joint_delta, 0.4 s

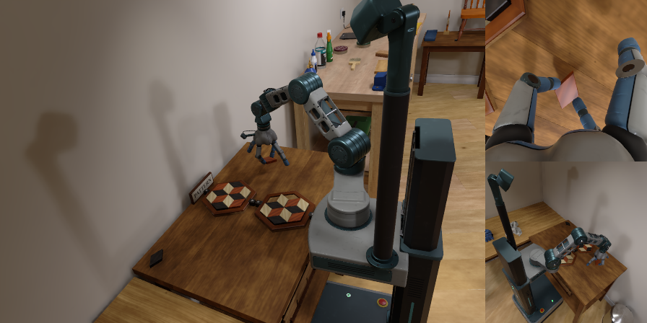R joints 83 -55 37 89 -2 54 85, 478 -356 67, 1 2 -100, -34 -94 -2, 39, tips 0 -27 157, 113 0 146, 0 31 158, -113 0 146. Torso joints 586. Base. Camera -67 921 968, 39 -74 -54, -91 -37 -16

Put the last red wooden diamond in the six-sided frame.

R535373394680480434427485t500503499i500500500m500496498r500500500 B500500500
